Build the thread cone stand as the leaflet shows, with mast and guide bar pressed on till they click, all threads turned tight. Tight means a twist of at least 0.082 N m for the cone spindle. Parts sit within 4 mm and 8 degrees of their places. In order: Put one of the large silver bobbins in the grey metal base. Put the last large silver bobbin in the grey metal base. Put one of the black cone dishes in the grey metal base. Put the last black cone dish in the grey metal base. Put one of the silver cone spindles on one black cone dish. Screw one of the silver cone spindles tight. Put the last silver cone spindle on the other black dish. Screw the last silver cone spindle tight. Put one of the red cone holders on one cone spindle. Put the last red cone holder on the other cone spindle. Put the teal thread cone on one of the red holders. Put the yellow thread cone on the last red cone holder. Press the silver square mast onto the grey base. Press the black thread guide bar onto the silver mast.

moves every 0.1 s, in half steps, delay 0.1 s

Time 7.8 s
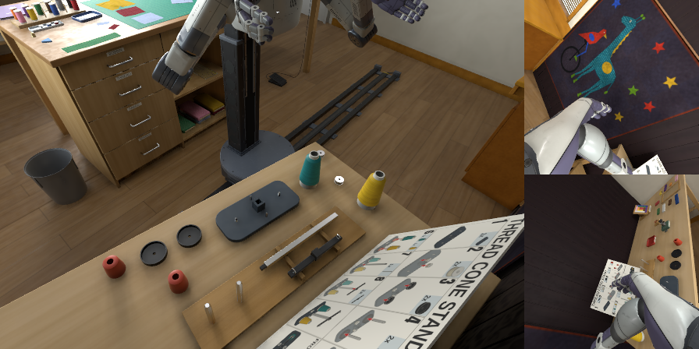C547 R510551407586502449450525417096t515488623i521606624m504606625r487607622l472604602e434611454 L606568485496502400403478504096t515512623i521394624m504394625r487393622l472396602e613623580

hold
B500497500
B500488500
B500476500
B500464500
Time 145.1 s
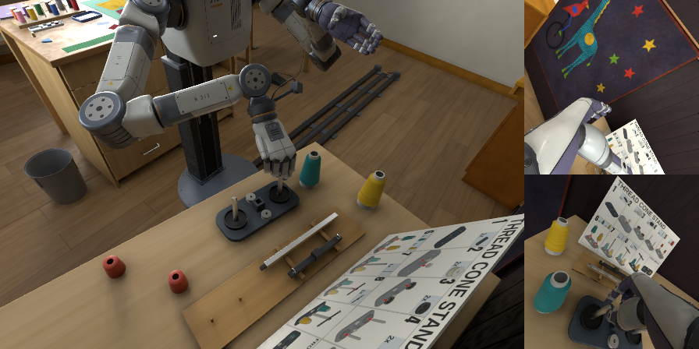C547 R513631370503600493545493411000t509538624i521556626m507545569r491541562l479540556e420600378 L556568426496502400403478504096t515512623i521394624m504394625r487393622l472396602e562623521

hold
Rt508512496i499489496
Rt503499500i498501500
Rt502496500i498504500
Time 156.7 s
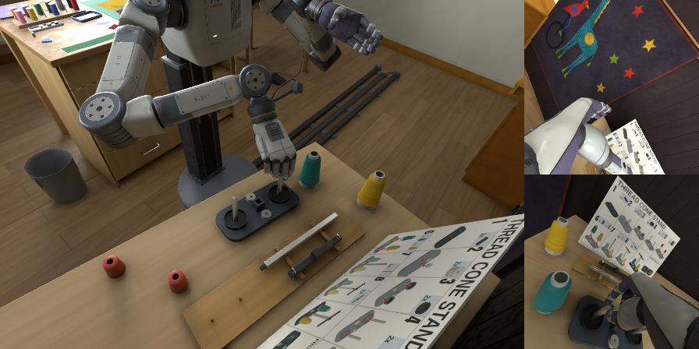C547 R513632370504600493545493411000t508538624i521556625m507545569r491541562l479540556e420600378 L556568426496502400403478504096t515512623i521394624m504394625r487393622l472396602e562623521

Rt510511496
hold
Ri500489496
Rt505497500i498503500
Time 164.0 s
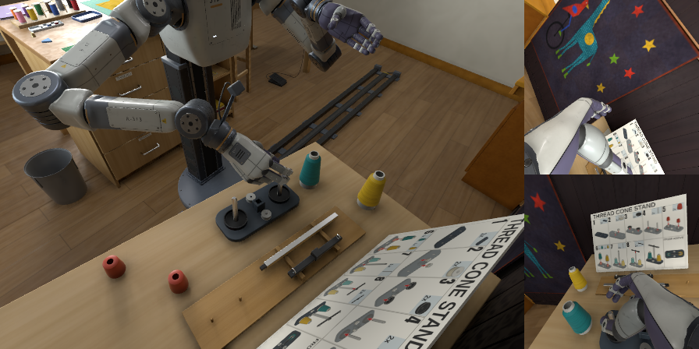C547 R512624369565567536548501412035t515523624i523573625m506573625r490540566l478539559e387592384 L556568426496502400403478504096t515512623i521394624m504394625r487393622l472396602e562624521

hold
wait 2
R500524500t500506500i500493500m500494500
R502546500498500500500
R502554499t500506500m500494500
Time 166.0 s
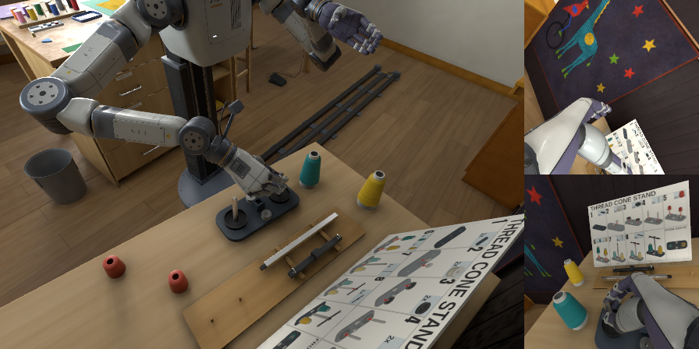C547 R513635369565567536548500413008t515534625i524557626m506558625r490540566l479539560e387596386 L556568426496502400403478504096t515512623i521394624m504394625r487393622l472396602e562624521

Rt501511497i499494498m500497498r500500499
Rt503527489i497486495m499490494r500500497l500500498
Rt505540480i495480491m498484490l500500497
Rt506542476i495478489m498482489r500500497
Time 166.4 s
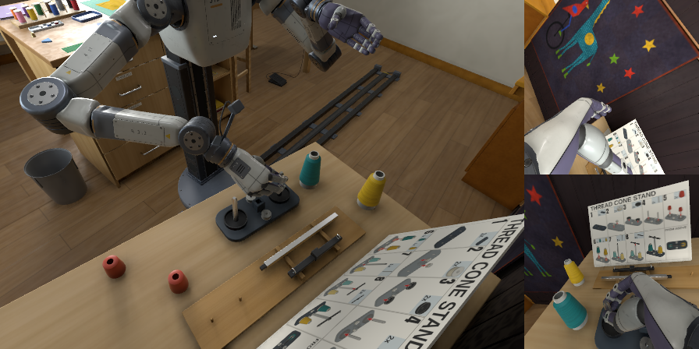C547 R512635369565567536548500413003t515536624i526554625m508556625r490540564l479539558e387597386 L556568426496502400403478504096t515512623i521394624m504394625r487393622l472396602e562624521

Rm497481489r500500497l501501497
Ri491481490r500500497
Ri494479490m497481489r500500497l501501498
Rt508540477i495478489r500500497l500500498
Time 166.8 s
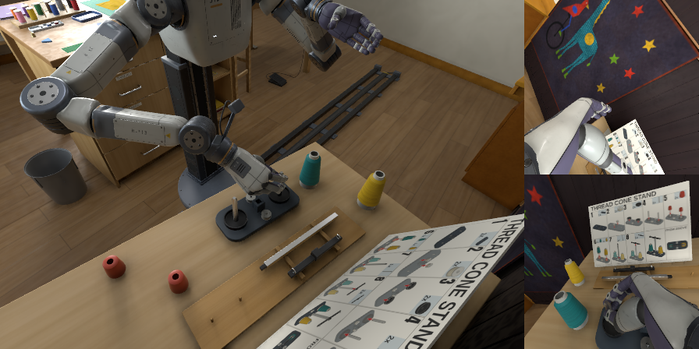C547 R513634369565567536549500413003t513537624i523555625m505556625r490540561l479540555e387597386 L556568426496502400403478504096t515512623i521394624m504394625r487393622l472396602e562624521

hold
R499502498500502500500r500501497l500500498
R498502501500516500500
R497502503500530502500
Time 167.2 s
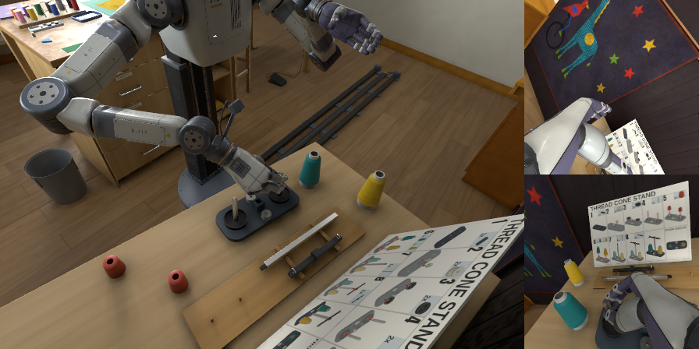C547 R513635369566567535547499412003t514537624i524554626m506556625r490541558l479540553e387597386 L556568426496502400403478504096t515512623i521394624m504394625r487393622l472396602e562624521

R497502503500540500500r499501499l500501499
R497502503500542500500
R497502503500542500500
R498502501500542500500t509539478m499480488r500502499l500501499
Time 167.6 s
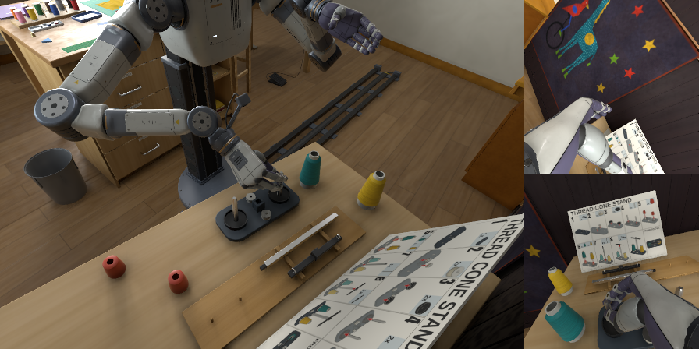C547 R513635370572567516523499403002t513538624i524555626m506556625r490541557l478541552e388605389 L556568426496502400403478504096t515512623i521394624m504394625r487393622l472396602e562624521

R498500501500542498500
R497500503500544500500e543556517
R497502503500544500500
R500502502500542500500
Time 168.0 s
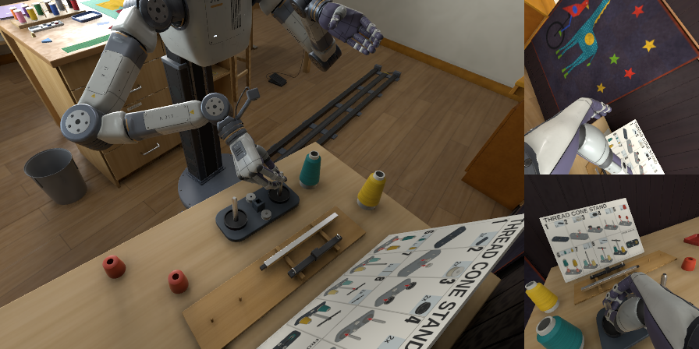C547 R513634370574567495494499400002t511538623i525555626m505556625r490543556l478542551e395617392 L556568426496502400403478504096t515512623i521394624m504394625r487393622l472396602e562623521

R500502502500542500500
R500502502500542500500t512538478i494477488m499479487
R500502502500542500500
R500502502500540500500e568532517
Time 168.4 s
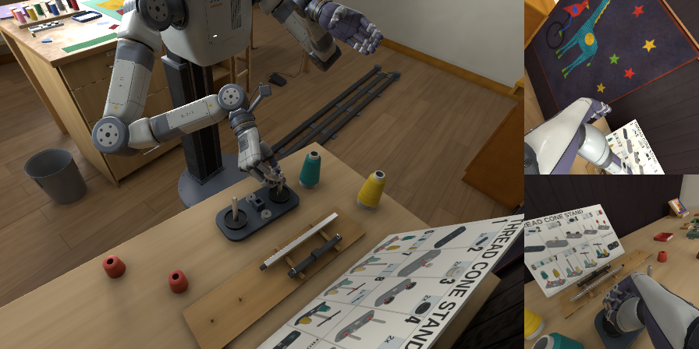C547 R513634370570567475466500406002t511539623i524555626m506557625r490543556l478542551e408627397 L556568426496502400403478504096t515512623i521394624m504394625r487393622l472396602e562623521

R500502500500528502500
hold
R497502497t514537479i494476487
R497502497498500500500
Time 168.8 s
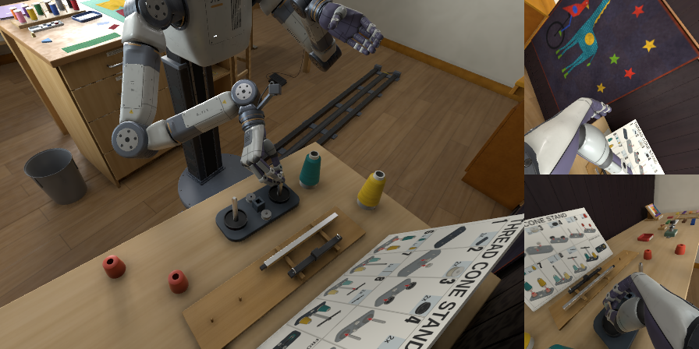C547 R513634371564568464452500412002t511539623i524555626m507557625r490543556l478542551e417632399 L556568426496502400403478504096t515512623i521394624m504394625r487393622l472396602e562624521

hold
hold
R497500495t507520492i497487495m499488494
R497498495t499500500i500499500m500499500
Rt500498500i500502500m500502500
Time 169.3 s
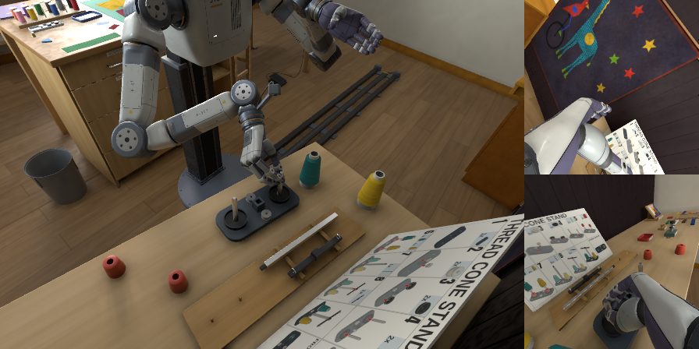C547 R512634370565567464452500412003t511538623i525555626m507557625r490543556l478542551e417632399 L556568426496502400403478504096t515512623i521394624m504394625r487393622l472396602e562624521

Rt500497499i499504499m500505500
Rt502492500i500512500m500511500r500499502l500499501
Rt504486500i499516500m499513500r500497504l501497503
Rt504487501i499511500r500499505l500499504
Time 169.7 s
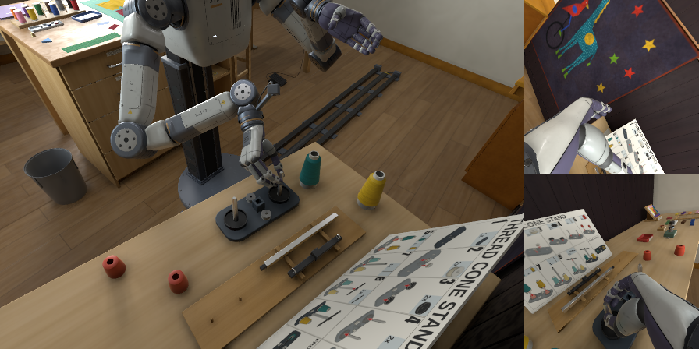C547 R512634370565567463451499413019t512530624i525564626m507564625r490542557l478541551e417632399 L556568426496502400403478504096t515512623i521394624m504394625r487393622l472396602e562624521

Rt502494500r500499503l500499503
Rt501500500r500500502l501499505
R501502502r500500502
Rr500500502l501500504
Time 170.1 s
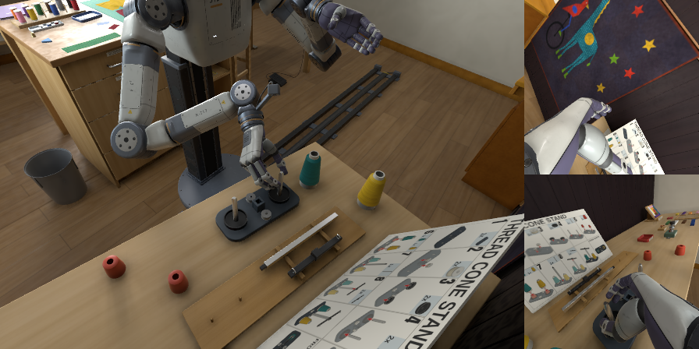C547 R512634370565567464452499413035t515522624i524572626m506571625r490541561l479539557e417632399 L556568426496502400403478504096t515512623i521394624m504394625r487393622l472396602e562624521

R501500502r500500502l500500502
Rr500500502
Rr500500502
hold
Rt500498501i500502500m500502500r500499501
R500498500r500499501
R500490500
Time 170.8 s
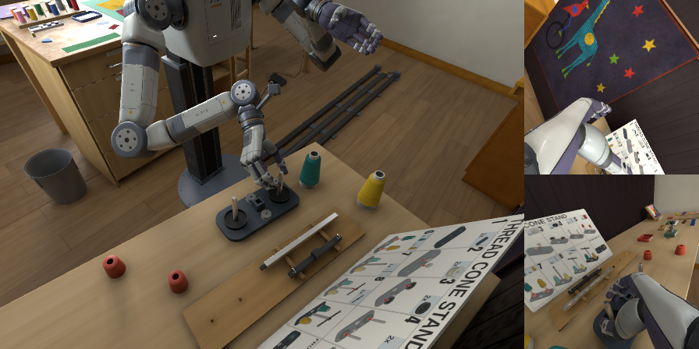C547 R512634370565567464452499412036t515521624i524573626m506572625r490540565l478539560e417632399 L556568426496502400403478504096t515512623i521394624m504394625r487393622l472396602e562624521

R500478500
R499460498500498500500
R495440495500492500500
R482438483500484500500
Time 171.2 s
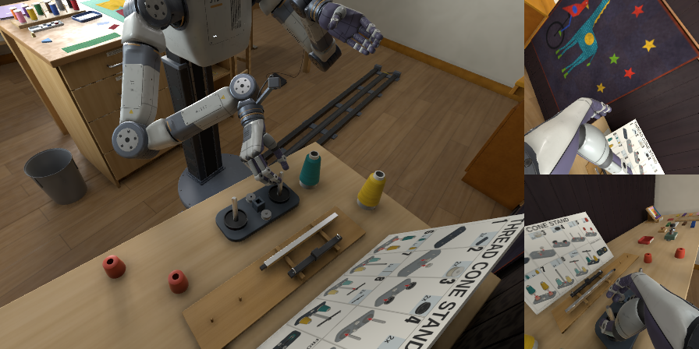C547 R512629370565567464453499412038t515520625i524573626m506573625r490540566l479539560e418631398 L556568426496502400403478504096t515512623i521394624m504394625r487393622l472396602e562624521

R463458468500474500500e421452470
R447482456500466500500e377434474
R440494452500464498500e358418484
R440498452502462499500
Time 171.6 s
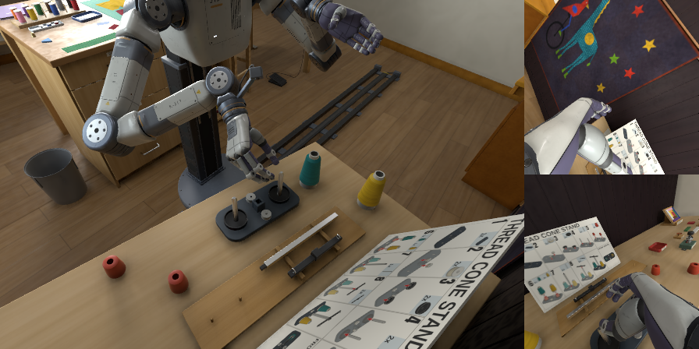C547 R505621364570567477470499405038t515520625i524573626m506573625r490540566l479539560e405622393 L556568426496502400403478504096t515512623i521394624m504394625r487393622l472396602e562624521

R440498452500462500500
R447498456500468500500
R459500465500474500500
R468500472500480498500
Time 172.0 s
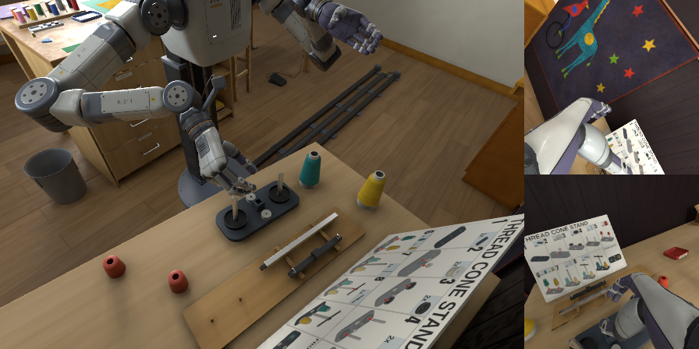C547 R494621356574567495493500400038t515520625i524573626m506573625r490540566l479539560e379600392 L555568426496502400403478504096t515512623i521394624m504394625r487393622l472396602e562624521

R471500474500482500500e462412503
R473504477500480500500e470448511
R473510477500478500500
R476518480500482500500
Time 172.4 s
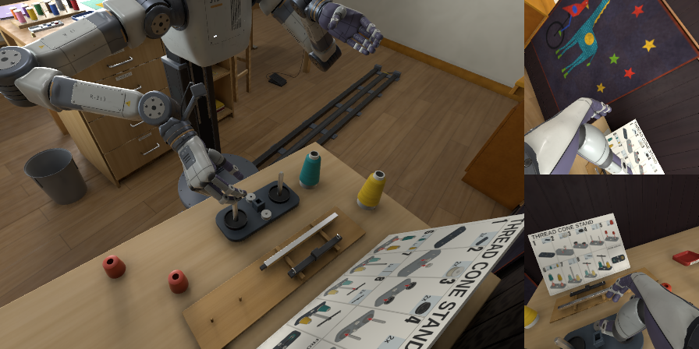C547 R488621351574567506508500400038t515520625i524573626m506573625r490540566l479539560e371584393 L556568426496502400403478504096t515512623i521394624m504394625r487393622l472396602e562624521

R485520486500486500500
R494516492
hold
hold
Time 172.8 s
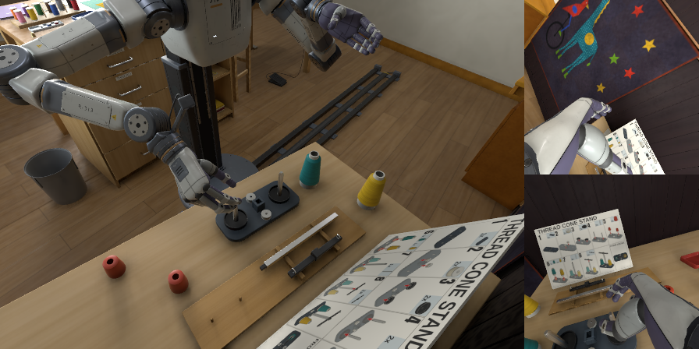C547 R485625349573567512516500401038t515520625i524573626m506573625r490540566l479539560e368584395 L556568426496502400403478504096t515512623i521394624m504394625r487393622l472396602e562624521

hold
hold
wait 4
R498522500t500507500i500494500m500495500
R498544501
